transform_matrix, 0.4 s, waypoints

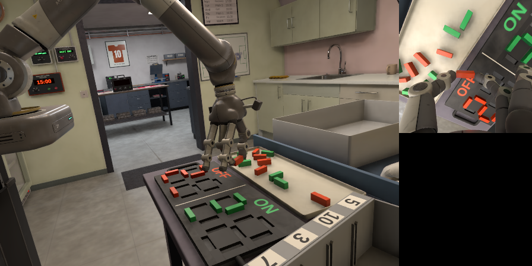R 635 -81 78, 6 -11 -99, -78 -62 3, 40, tips 0 -33 175, 30 114 166, 0 31 178, -30 110 168. Camera 398 -765 337, 19 95 -24, 97 -22 -11
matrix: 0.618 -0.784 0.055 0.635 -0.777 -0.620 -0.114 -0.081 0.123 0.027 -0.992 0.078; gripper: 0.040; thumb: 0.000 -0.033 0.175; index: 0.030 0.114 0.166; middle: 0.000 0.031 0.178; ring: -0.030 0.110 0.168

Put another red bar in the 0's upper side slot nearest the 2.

matrix: 0.362 -0.932 0.014 0.568 -0.924 -0.360 -0.126 -0.072 0.123 0.032 -0.992 0.076; gripper: 0.025; thumb: 0.000 -0.030 0.175; index: 0.030 0.113 0.166; middle: 0.000 0.026 0.177; ring: -0.030 0.109 0.168
